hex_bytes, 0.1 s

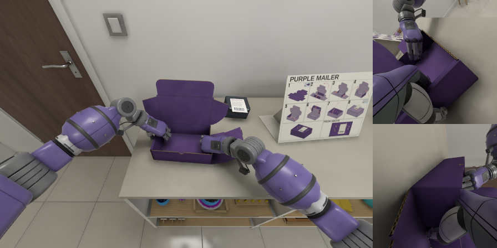R 100 503 369, 4 68 73, -100 3 3, 0, tips 16 39 124, 21 51 126, 3 50 125, -13 49 122. L -124 496 387, -3 97 23, -99 -6 13, 24, tips 23 -30 123, 21 -71 126, 5 -68 125, -13 -65 121. Base. Head 0 46. Camera 523, 0 72 70, 100 0 0

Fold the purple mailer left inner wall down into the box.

800800800800800800FFF8008008008008008008008008008008008007FD7F38197EA8EF806D2D8067B17EC8008247F37FE8198007FF813803800800800800800
